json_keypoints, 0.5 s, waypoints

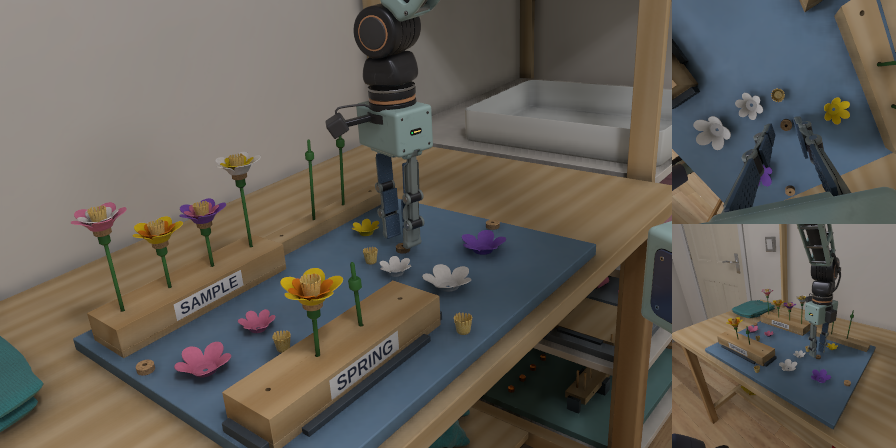R 563 143 58, 0 0 -100, 99 16 0, 36. Base. Camera -259 545 470, 86 -32 -40, -38 -92 -10
{"arm": {"points": [563.4, 142.6, 177.9, 535.7, 138.2, 57.9, 590.5, 147.4, 57.8]}, "base": [0.0, 0.0, 0.000]}

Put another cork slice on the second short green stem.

{"arm": {"points": [567.1, 140.0, 162.8, 539.6, 135.6, 42.8, 594.5, 144.7, 42.8]}, "base": [-0.4, 0.3, 0.000]}
